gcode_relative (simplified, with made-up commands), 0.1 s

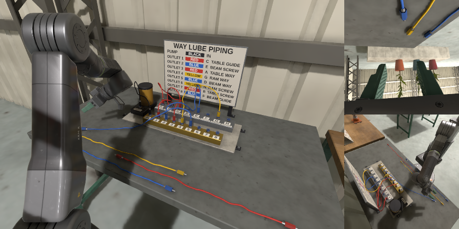R 476 407 931, -35 74 -57, -90 -43 0, 44. Base. Camera 27 -307 1356, 74 42 -53, 49 -87 0

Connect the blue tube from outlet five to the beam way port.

G91 G1 X-0.2 Y0.4 Z-1.0
